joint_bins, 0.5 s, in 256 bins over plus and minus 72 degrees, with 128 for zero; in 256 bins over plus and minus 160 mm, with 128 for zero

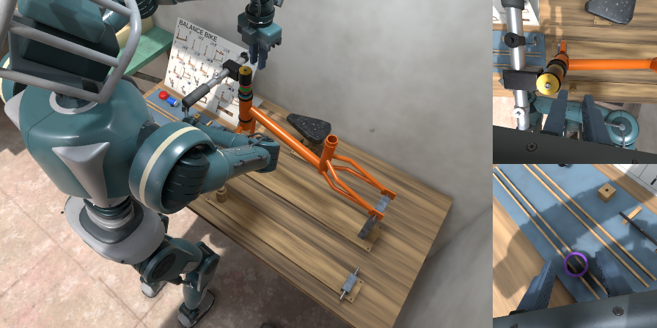R joints 54 9 -104 90 -154 46 47, 372 128 81, 31 49 -81, 85 -53 0, 54. L joints 114 -15 -92 51 -67 98 55, 455 -132 492, 0 0 -100, -20 -98 0, 20. Torso joints 458. Base. Camera -185 -549 1106, 47 33 -82, 58 -81 0

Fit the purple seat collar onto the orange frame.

125 124 127 118 128 123 127 124 129 128 126 128 130 127 158 47 128 128 128 128
